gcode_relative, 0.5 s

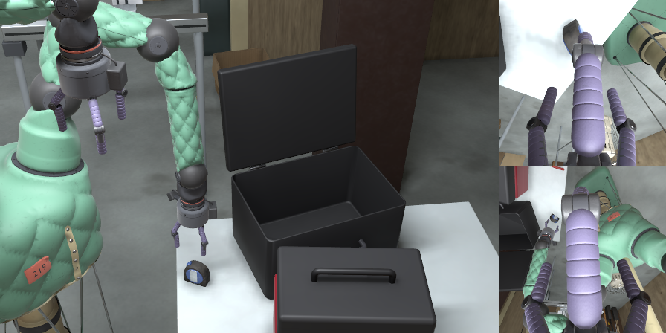R 419 5 1528, 0 0 -100, 0 -100 0, 102. L 254 369 886, -2 -2 -100, 29 -96 1, 78. Camera 1192 -529 2167, -50 61 -62, 77 63 0

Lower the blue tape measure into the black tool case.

T2 G91 G1 X-0.9 Y-2.9 Z-40.5 A0.3 B0.2 C0.9 S78.0
